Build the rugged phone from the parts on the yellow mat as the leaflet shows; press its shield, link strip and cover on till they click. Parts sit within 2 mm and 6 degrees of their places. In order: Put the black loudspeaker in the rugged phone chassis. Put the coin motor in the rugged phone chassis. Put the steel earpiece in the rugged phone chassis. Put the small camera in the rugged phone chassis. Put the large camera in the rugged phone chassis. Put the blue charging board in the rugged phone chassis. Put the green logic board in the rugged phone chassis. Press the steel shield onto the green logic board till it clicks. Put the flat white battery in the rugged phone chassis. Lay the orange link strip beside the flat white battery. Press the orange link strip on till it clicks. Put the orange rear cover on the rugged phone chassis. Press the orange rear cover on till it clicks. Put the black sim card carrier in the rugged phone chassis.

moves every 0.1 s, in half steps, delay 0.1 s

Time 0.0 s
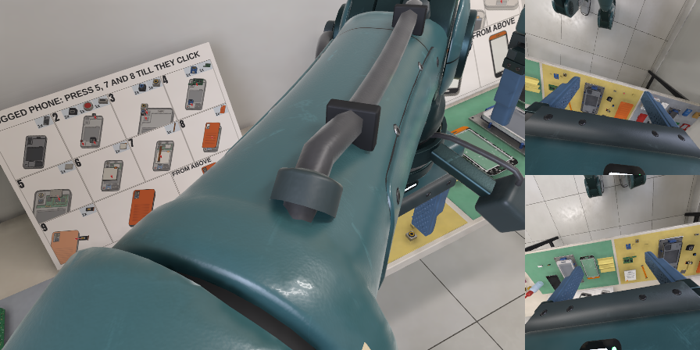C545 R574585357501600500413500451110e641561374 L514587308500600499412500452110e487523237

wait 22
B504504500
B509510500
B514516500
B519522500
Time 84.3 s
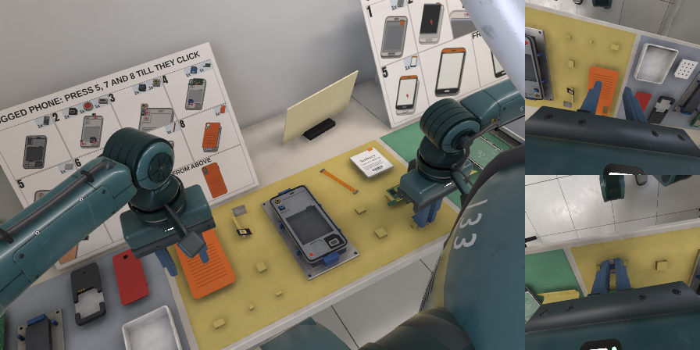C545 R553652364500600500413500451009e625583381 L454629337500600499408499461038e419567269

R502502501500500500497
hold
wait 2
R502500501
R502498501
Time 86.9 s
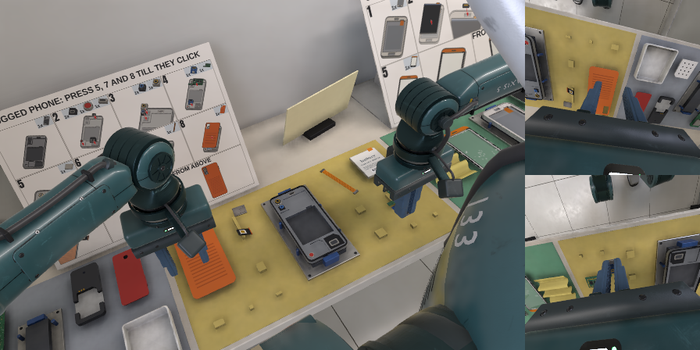C545 R540640360500600500412500452008e613580385 L454629337500600499408499461038e419567269

R414500473501504503500
R413500474501504503500
R412500472501504503500
R415502471501504503500
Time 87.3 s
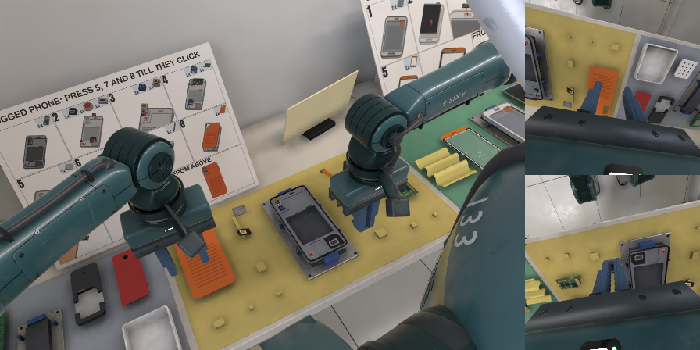C545 R521640355499600501411499455008e593582386 L454629337500600499408499461038e419567269

R426506475501504503500
R441510480
R462512488499502502500
R481514493
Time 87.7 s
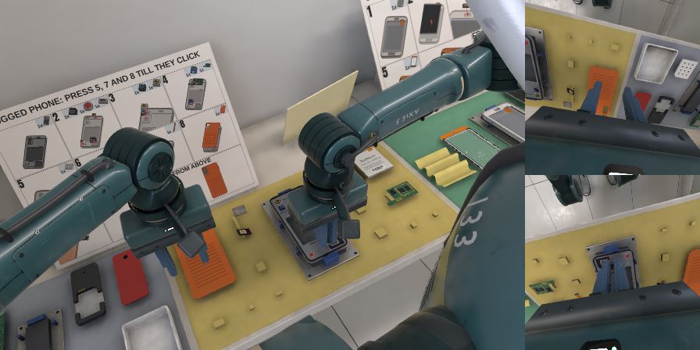C545 R506642349498600501410499457008e574585383 L454629337500600499408499461038e419567269

R492512497
R496510499
R500508500
R499506502
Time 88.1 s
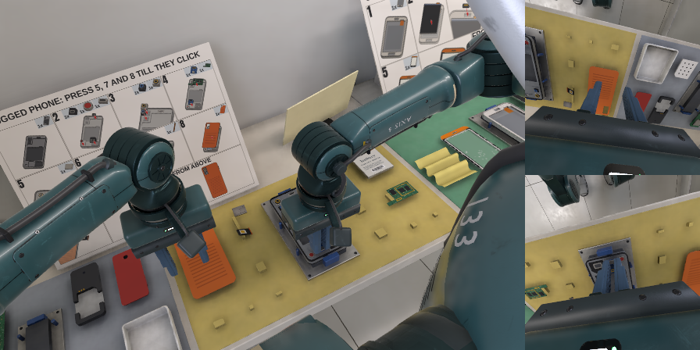C545 R504644349497600501410498457008e574586382 L454629337500600499408499461038e419567269

R501504503
hold
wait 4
R498502499
hold
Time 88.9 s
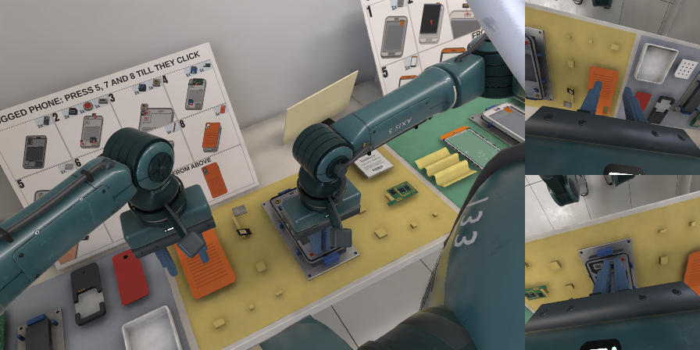C545 R505645349497600501410498457008e574586382 L454629337500600499408499461038e419567269

hold
R500502500
R501504498
hold
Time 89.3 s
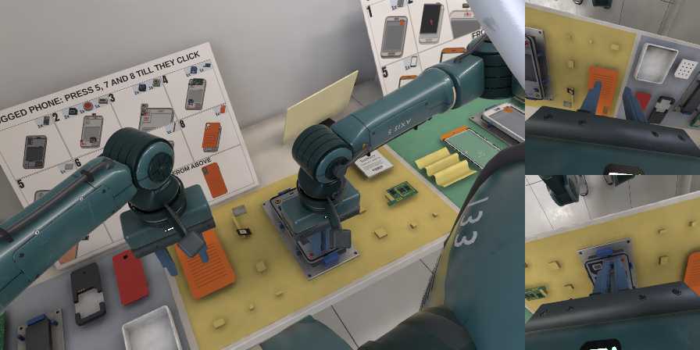C545 R504646349497600501410498457008e574586382 L454629337500600499408499461038e419567269

R500502500
hold
R500502500
hold
R503502499
R504502500
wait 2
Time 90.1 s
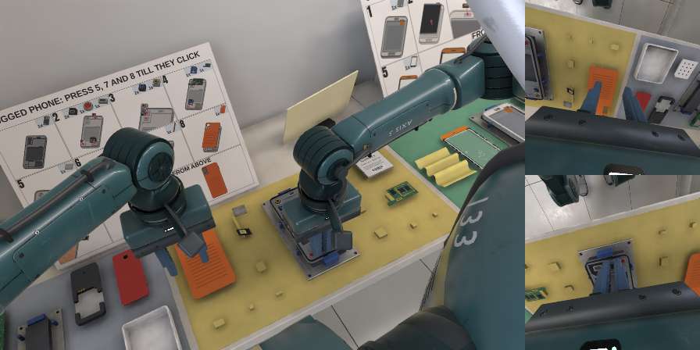C545 R505646349497600501410498457008e574587382 L454629337500600499408499461038e419567269

R500502500
R503502499
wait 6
R503500499
R501500498499500497500
R501500498498500495500
hold
